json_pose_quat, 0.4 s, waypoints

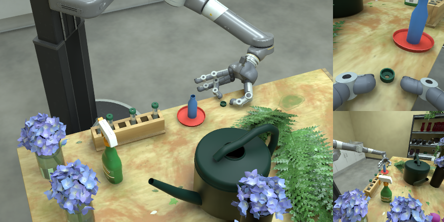R 714 -127 12, -19 -91 -37, -98 19 2, 33, tips 0 -30 158, 30 124 158, 0 27 160, -30 121 160. Camera 1114 -1486 1378, -30 64 -71, 91 42 0
{"arm": {"position": [0.714, -0.127, 0.012], "rotation": [0.439, 0.529, -0.636, 0.352], "gripper": 0.033, "thumb": [0.000, -0.030, 0.158], "index": [0.030, 0.124, 0.158], "middle": [0.000, 0.027, 0.160], "ring": [-0.030, 0.121, 0.160]}}

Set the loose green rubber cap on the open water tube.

{"arm": {"position": [0.713, -0.132, 0.012], "rotation": [0.429, 0.533, -0.637, 0.355], "index": [0.030, 0.124, 0.157], "ring": [-0.030, 0.124, 0.158]}}
